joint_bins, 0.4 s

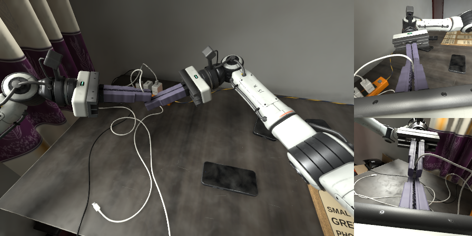R joints 65 3 -44 48 -66 86 -78, 513 118 137, -35 89 -28, 93 37 0, 3. L joints 33 55 -26 108 -66 50 -49, 511 123 170, 35 -90 -26, -93 -36 -2, 6. Torso joints 215. Base. Head 5 44. Camera 152 7 438, 72 6 -69, 9 -100 0

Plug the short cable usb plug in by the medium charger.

128 128 128 128 128 128 128 60 128 128 128 128 128 128 128 0 128 128 128 128 128 128
